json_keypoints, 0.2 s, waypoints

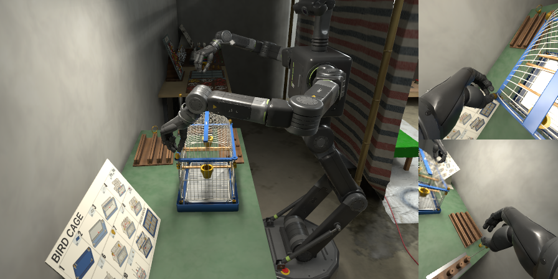R 492 -291 375, 26 22 -94, 72 60 35, 17, tips 15 31 124, 24 63 125, 7 63 125, -10 41 65, -21 39 60. L 567 377 265, 0 0 -100, -90 43 0, 2, tips 15 -39 124, 24 -57 125, 7 -55 125, -10 -40 66, -22 -39 60. Base. Camera 443 1301 752, 1 -90 -44, -100 0 -2
{"right": {"points": [459.9, -318.0, 487.5, 478.3, -302.1, 368.5, 504.8, -280.0, 381.3], "thumb": [15.3, 31.1, 124.2], "index": [23.7, 62.6, 125.4], "middle": [6.5, 63.1, 125.0], "ring": [-10.2, 40.7, 65.5], "little": [-21.3, 39.4, 59.6]}, "left": {"points": [566.8, 377.2, 385.0, 556.5, 382.1, 265.1, 576.6, 372.5, 265.0], "thumb": [15.2, -38.7, 124.3], "index": [23.6, -57.4, 124.8], "middle": [6.5, -54.5, 125.0], "ring": [-9.9, -40.1, 65.9], "little": [-21.7, -38.8, 59.7]}, "base": [0.0, 0.0, 0.000]}

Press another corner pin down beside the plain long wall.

{"right": {"points": [459.9, -318.3, 487.4, 478.2, -302.3, 368.5, 504.8, -280.0, 381.3], "thumb": [15.3, 31.2, 124.3], "ring": [-10.3, 40.8, 65.4], "little": [-21.3, 39.4, 59.3]}, "left": {"points": [566.7, 377.1, 385.1, 557.4, 381.6, 265.1, 575.7, 372.8, 265.0], "thumb": [15.2, -42.7, 124.3], "index": [23.6, -54.4, 124.8], "middle": [6.5, -50.5, 124.9], "ring": [-10.0, -40.6, 65.3], "little": [-21.5, -38.8, 59.8]}, "base": [0.1, 0.2, 0.000]}
